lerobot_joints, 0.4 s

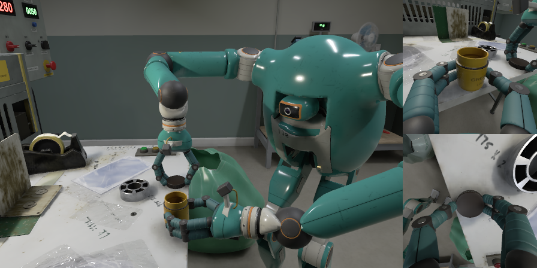R joints 105 63 -78 102 -91 81 -63, 519 -166 17, 1 1 -100, 59 -81 0, 45, tips 0 -32 145, 12 30 147, -12 30 147. L joints 92 49 -90 79 -137 -25 -56, 629 -37 27, 35 -93 -14, -93 -36 1, 45, tips 0 34 145, 12 -28 146, -12 -28 146. Torso joints 374. Camera 950 335 381, -69 -65 -33, -68 73 -1
{"right_j1.pos": 104.7, "right_j2.pos": 62.9, "right_j3.pos": -78.3, "right_j4.pos": 102.4, "right_j5.pos": -90.7, "right_j6.pos": 80.6, "right_j7.pos": -62.9, "right_grip.pos": 35, "right_thumb_x.pos": 0.0, "right_thumb_y.pos": -31.7, "right_thumb_z.pos": 145.3, "right_index_x.pos": 11.5, "right_index_y.pos": 29.9, "right_index_z.pos": 146.7, "right_middle_x.pos": -11.5, "right_middle_y.pos": 29.9, "right_middle_z.pos": 146.5, "left_j1.pos": 92.5, "left_j2.pos": 49.2, "left_j3.pos": -89.7, "left_j4.pos": 79.0, "left_j5.pos": -137.1, "left_j6.pos": -25.1, "left_j7.pos": -56.0, "left_grip.pos": 36, "left_thumb_x.pos": 0.0, "left_thumb_y.pos": 33.9, "left_thumb_z.pos": 145.3, "left_index_x.pos": 11.5, "left_index_y.pos": -28.0, "left_index_z.pos": 146.3, "left_middle_x.pos": -11.5, "left_middle_y.pos": -28.4, "left_middle_z.pos": 146.5, "t1.pos": 374.4}

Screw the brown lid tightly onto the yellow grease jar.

{"right_j1.pos": 105.8, "right_j2.pos": 63.5, "right_j3.pos": -77.4, "right_j4.pos": 102.8, "right_j5.pos": -89.4, "right_j6.pos": 82.1, "right_j7.pos": -70.5, "right_grip.pos": 23, "right_thumb_x.pos": 0.0, "right_thumb_y.pos": -5.0, "right_thumb_z.pos": 135.8, "right_index_x.pos": 11.5, "right_index_y.pos": 7.7, "right_index_z.pos": 139.9, "right_middle_x.pos": -11.5, "right_middle_y.pos": 7.7, "right_middle_z.pos": 140.2, "left_j1.pos": 92.5, "left_j2.pos": 49.2, "left_j3.pos": -89.7, "left_j4.pos": 79.0, "left_j5.pos": -137.1, "left_j6.pos": -25.2, "left_j7.pos": -55.9, "left_grip.pos": 24, "left_thumb_x.pos": 0.0, "left_thumb_y.pos": 6.6, "left_thumb_z.pos": 135.9, "left_index_x.pos": 11.5, "left_index_y.pos": -7.0, "left_index_z.pos": 140.3, "left_middle_x.pos": -11.5, "left_middle_y.pos": -6.3, "left_middle_z.pos": 140.3, "t1.pos": 374.4}
